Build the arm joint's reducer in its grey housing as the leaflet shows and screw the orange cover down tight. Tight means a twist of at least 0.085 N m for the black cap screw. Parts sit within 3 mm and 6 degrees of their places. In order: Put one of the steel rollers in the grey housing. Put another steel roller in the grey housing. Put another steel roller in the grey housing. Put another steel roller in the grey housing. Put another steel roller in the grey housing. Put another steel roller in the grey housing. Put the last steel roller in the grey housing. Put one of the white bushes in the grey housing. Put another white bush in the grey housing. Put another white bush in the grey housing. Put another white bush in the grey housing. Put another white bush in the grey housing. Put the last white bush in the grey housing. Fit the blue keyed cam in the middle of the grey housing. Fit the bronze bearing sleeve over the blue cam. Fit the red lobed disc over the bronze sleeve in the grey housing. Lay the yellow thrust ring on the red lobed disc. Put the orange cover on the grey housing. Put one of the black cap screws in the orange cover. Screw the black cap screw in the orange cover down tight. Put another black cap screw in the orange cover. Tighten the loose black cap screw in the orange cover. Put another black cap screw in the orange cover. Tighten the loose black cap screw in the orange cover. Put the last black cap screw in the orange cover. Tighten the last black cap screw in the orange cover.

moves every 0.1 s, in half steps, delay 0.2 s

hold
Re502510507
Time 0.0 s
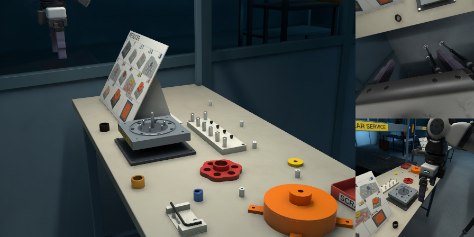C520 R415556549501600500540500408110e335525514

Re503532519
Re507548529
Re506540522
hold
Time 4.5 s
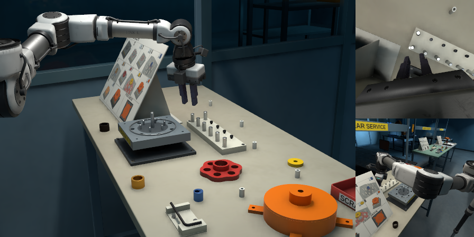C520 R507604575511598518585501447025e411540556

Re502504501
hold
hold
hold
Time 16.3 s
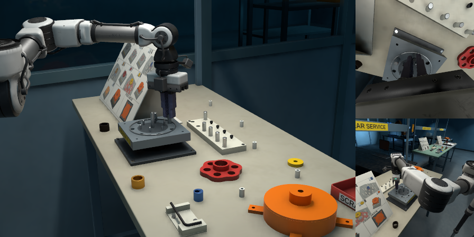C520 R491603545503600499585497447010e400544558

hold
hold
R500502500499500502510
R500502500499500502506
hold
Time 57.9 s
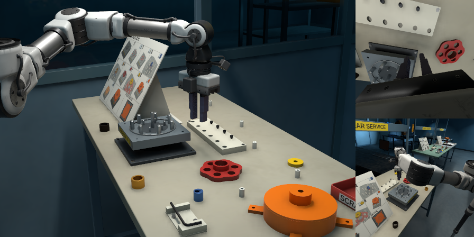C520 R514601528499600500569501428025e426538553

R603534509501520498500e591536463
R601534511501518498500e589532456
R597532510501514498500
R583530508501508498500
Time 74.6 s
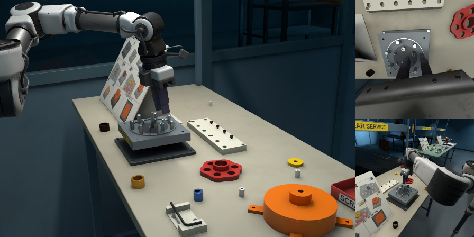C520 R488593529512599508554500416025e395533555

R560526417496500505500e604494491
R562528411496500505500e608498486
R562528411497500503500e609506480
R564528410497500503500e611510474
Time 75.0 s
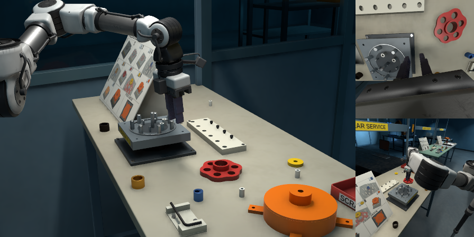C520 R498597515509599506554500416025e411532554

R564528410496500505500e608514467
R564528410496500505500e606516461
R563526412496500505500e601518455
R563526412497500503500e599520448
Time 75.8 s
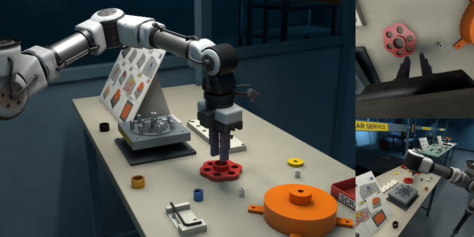C520 R525609476501600501554500416025e458539535

R539522446e547518457
R525516468
hold
R503502497
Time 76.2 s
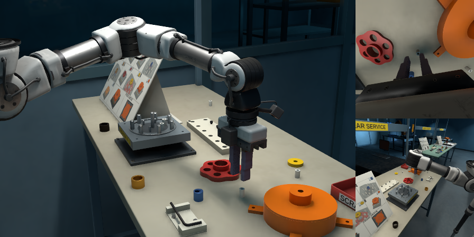C520 R533613465500600500554500416025e468542527

hold
hold
R497518497
R495536495498500499500
R497544495
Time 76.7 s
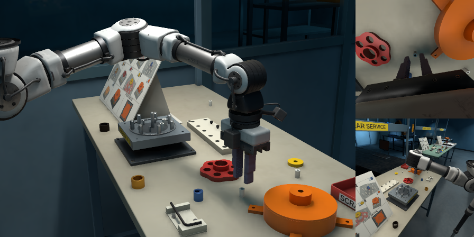C520 R534614464500600500554500416025e469543525

R501536498
R498520499
R500508500
R500500500
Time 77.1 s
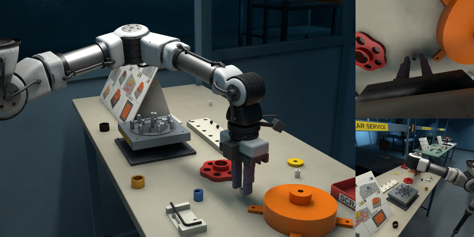C520 R534621463500600499554499416025e470548526

R500500500500500500481
hold
hold
hold
hold
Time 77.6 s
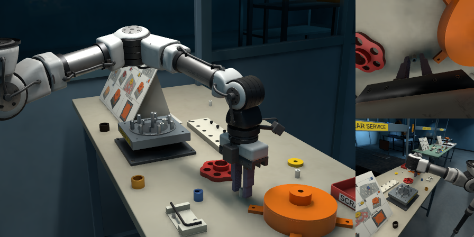C520 R534622463500600499554499416025e470548526

hold
R500498500
R497480503e496482501
R489462511
R470456533
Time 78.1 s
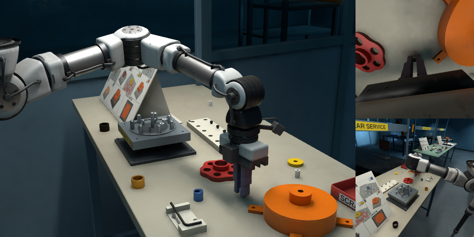C520 R534622463500600499554499416010e470548526

R451462557
R438466574e427472561
R432468581e417470562
R430470582e411474559
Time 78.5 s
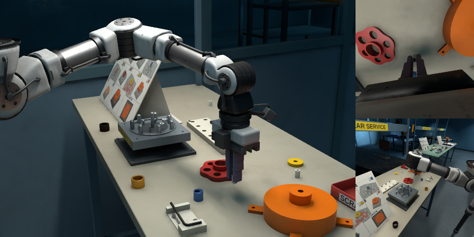C520 R528614469501600500554499416010e463543532

R430470582e409480554
R430470582e404480548
R428468580e401484544
R428470580e396484538
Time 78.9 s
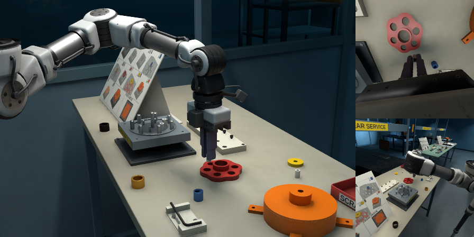C520 R514608486501600499554499416010e445538544

R430470581e396488532
R430470582e394490525
R430470582e393492519
R430470581e393494512
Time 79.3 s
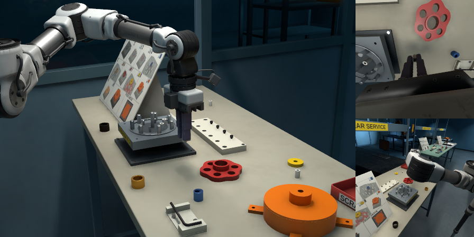C520 R500602502501600500554499416010e424534552

R433470579e397498507
R440476569e410502502
R451484557e430502499
R467500539e454506500
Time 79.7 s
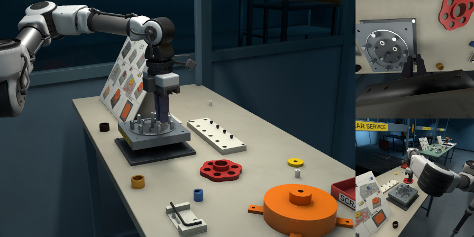C520 R486596518501600500554499416010e403534555

R481518524e475510501
R491536510e491516504
R497542503e501518504
R501528498e501512504
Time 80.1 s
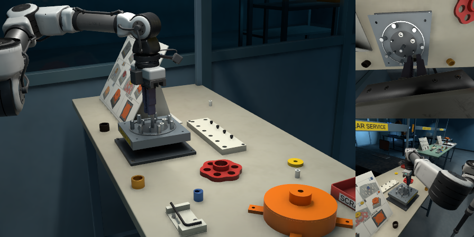C520 R478595527501600500554499416010e392535555

Re499504502
R500500500
hold
hold
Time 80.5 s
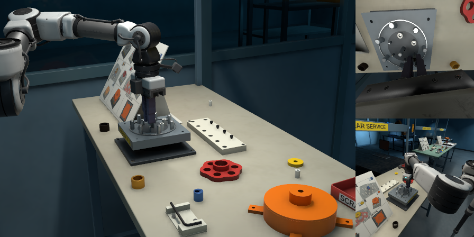C520 R478601528501600500554500416010e392537556

R500502500
R499504502498502501500
R499506502
R500508500
R498508499
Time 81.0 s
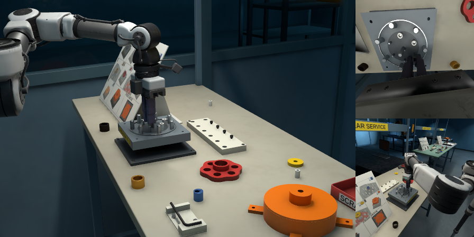C520 R478601528500600499554499416010e392538556

R498508499
R500508500
R500510500
R500514500
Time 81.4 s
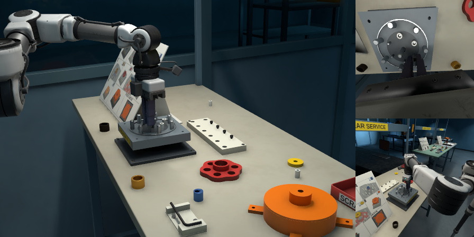C520 R478603528500600499554499416010e392539556

R500512500
R500510500
R500510500
R500510500
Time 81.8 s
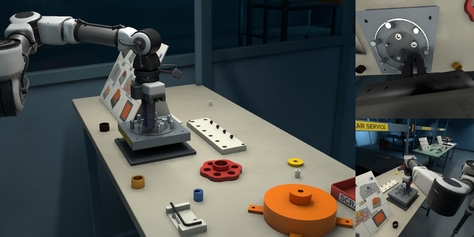C520 R478605528500600499554499416010e392540556

hold
hold
R500502500500500500510
R500502500500500500506
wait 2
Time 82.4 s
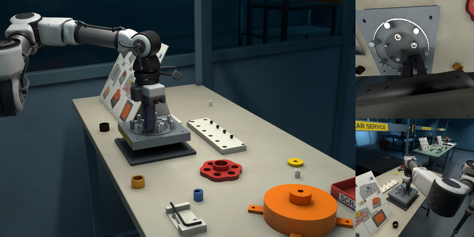C520 R478606528500600499554499416010e392541556

R500500500
R500484500
R502466501500500500509e500476494
R504444499
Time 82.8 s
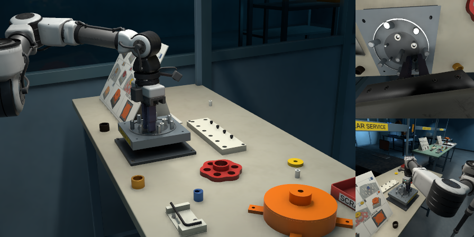C520 R478606528500600499554499416016e392541556

R509436496
R522450489500502500500
R538476483
R564500472502506501500
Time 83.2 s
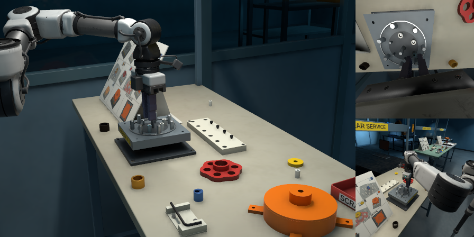C520 R478597527500600499554499416020e392536555

R585516461502508501500e602498497
R599522455500510500500e616504492
R604524454500508500500e618510486
R606524452500510500500e615514480
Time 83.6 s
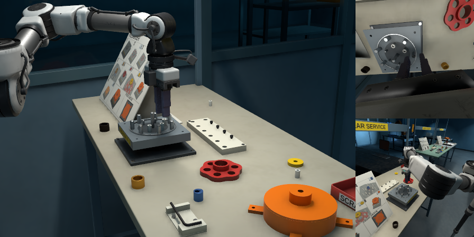C520 R493596521500600500550500413025e412534554

R606526452501510498500
R606526452501510498500
R606524452501510498500
R606524452501510498500e602520451
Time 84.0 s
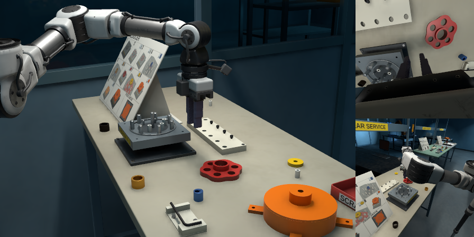C520 R511600513499600499545500411025e430537551

R606526452501510498500e598518444
R606526454501510498500
R606524454501510498500
R606524454501508498500
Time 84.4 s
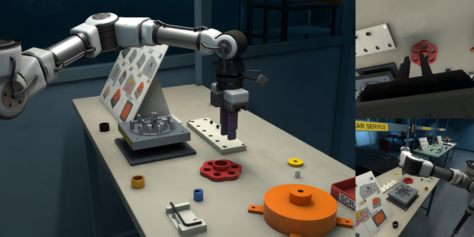C520 R533605503499600500538500408025e451541541

R604524452502508499500
R602526453502508499500e582528404
R595524457501506498500e572524402
R577522467
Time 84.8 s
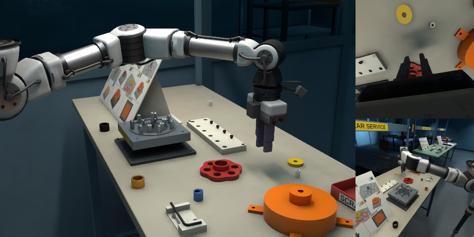C520 R554609494499600500533500406025e470548526

R556520478
R530514489
hold
hold
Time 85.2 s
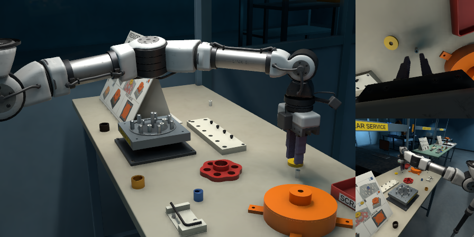C520 R569614486499600500530500405025e482553508

hold
hold
R500516500
R498532499
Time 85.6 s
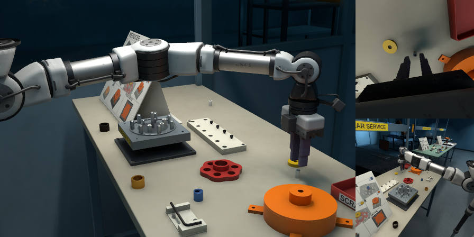C520 R571614486500600500530500405025e483554506

R498540499
R500532500
R501518498
hold
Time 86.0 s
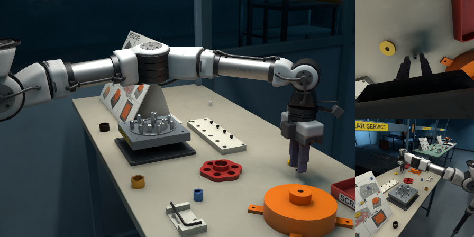C520 R570620486500600500530500405025e483556507

hold
R500500500500500500481
hold
hold
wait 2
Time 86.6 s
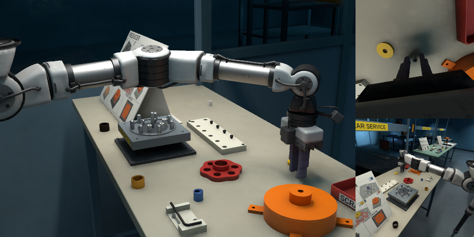C520 R570622486500600500530500405025e483558507

hold
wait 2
R498498499
R493480502
R483462508
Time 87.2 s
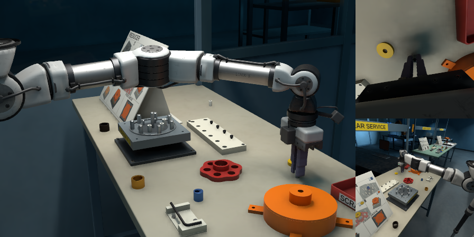C520 R570622486500600500530500405010e483558507

R459456522e469462554
R430464535
R409470546
R402472548
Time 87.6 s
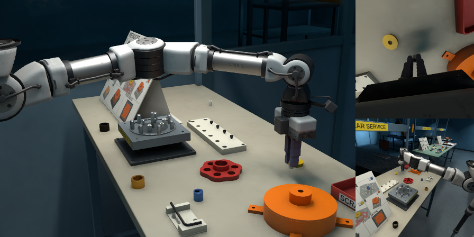C520 R565615488500600501530500405010e480554512

R399472551e416466587
R397472551
R397472551
R398472549
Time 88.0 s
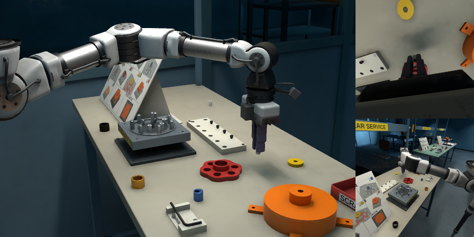C520 R545609498501600500530500405010e465547531

R398472549e404474557
R397472551e399470549
R397472551e397474542
R399472549e394480538
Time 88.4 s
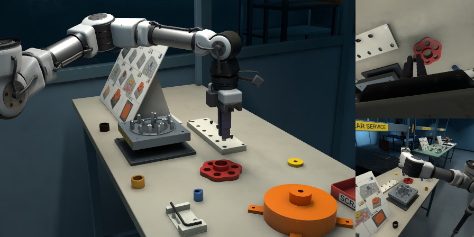C520 R525604508501600500530500405010e446541545

R399472549e392482531
R399472551500502500500e387484525
R397472551e385488518
R398474549e383490512
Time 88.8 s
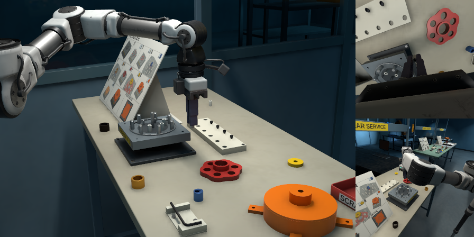C520 R505598518501600501530500405010e424537553

R398478549e385496504
R400484547e387502498
R412500542e400510495
R430518535e421516495
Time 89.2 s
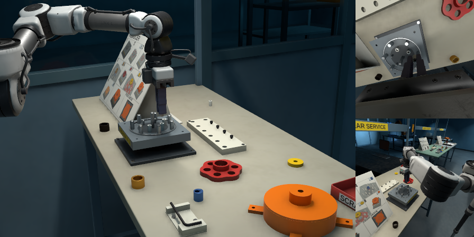C520 R484593527501600501529500404010e401535555

R456534523e451518497
R478542511
R493530504
hold
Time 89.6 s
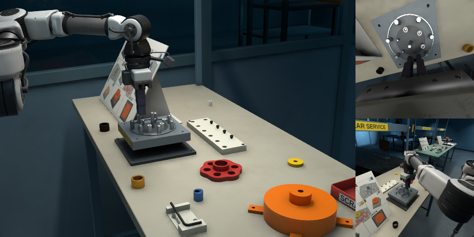C520 R472597533501600500529500404010e384537554

hold
R500500500
hold
R500502500
R501506498499498502500
R501508498
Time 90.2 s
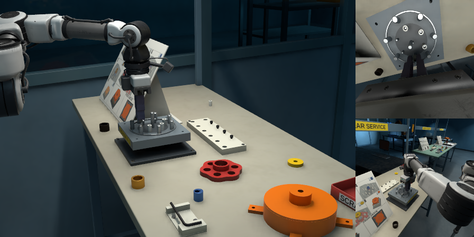C520 R471600534501600501529500404010e383539555

R500508500499500502500
R500508500
R500508500
R500510500
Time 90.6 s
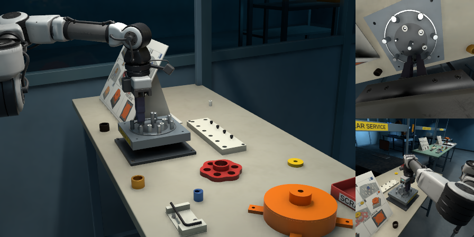C520 R471602534499600500530500405010e384540555

R500510500
R500514500
R500512500
R500510500
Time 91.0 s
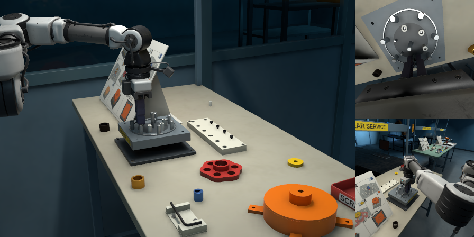C520 R471604534499600500530500405010e384541555

R500510500
R500508500
hold
R500502500
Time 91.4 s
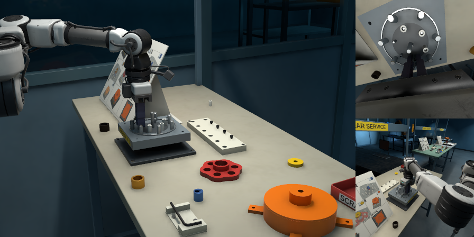C520 R471606534499600500530500405010e384542556

hold
hold
R500502500500500500510
R500502500500500500507
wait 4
R500492500500500500509
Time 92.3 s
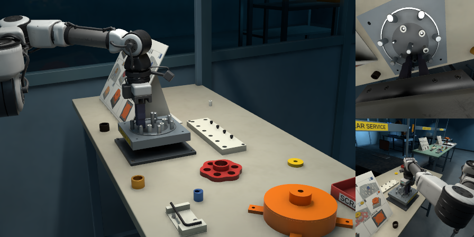C520 R471606534500600500530500405017e384542556

R500478500
R501458496
R504440493e506466491
R512440480500502500500e514464494
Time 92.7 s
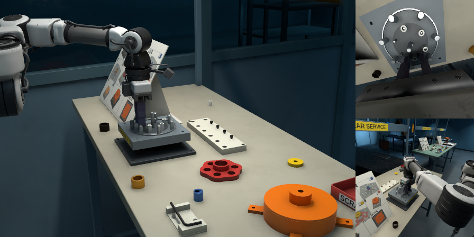C520 R471603533500600500530500405026e384542555

R520458464500504500500e530472498
R530484442499508502500e551484504
R542502422499514502500e573490505
R550512408498518499500e588494503
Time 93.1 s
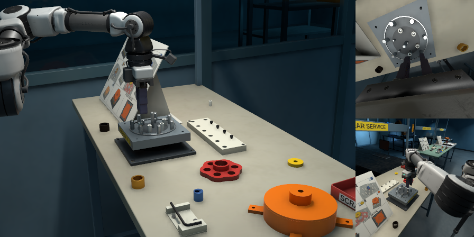C520 R474593528500600500528500404026e387536554

R552516402498520499500e595498501
R552518402500522500500e601498496
R552518402500522500500e607498488
R552518402501522498500e607500481
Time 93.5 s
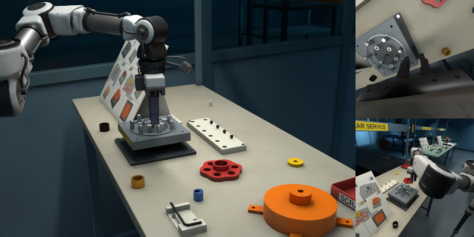C520 R484596510499600500516500401026e403534555

R551518404499522498500e604500475
R551518404498522499500
R553516403498520499500
R552518402500520500500
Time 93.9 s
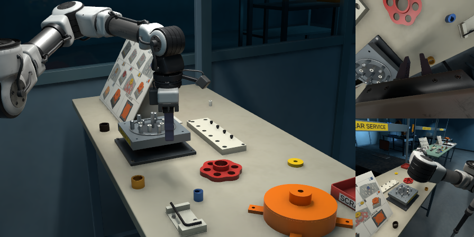C520 R494599490500600500500500400026e425534551

R552518402501522498500e602508447
R551518404501522498500e597508439
R553516403498522499500e593510434
R552518402498522499500e587516431
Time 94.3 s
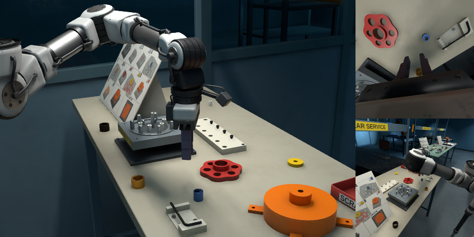C520 R505603470499600500485500401026e447536542

R552518402498522499500e582518427
R552518402501520498500e577520422
R553516403501520498500e573520416
R552518402499520498500e565520414
